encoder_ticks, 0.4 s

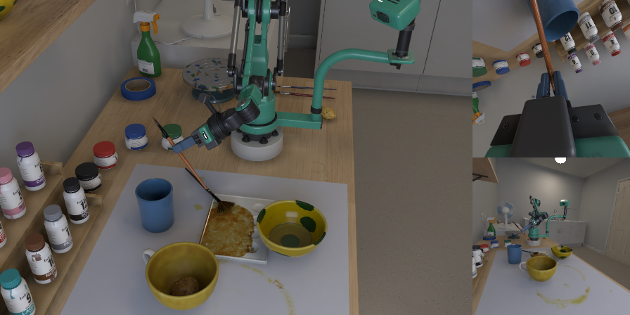R joints -2 5 124 -56 89 -70, 290 -136 190, 4 -82 -57, 95 -15 28, 8. Camera 1190 133 865, -79 -13 -60, -16 99 0
2022,2103,3458,1416,3066,1250,8

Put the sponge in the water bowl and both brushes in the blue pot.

2120,2182,3494,1236,2845,958,0
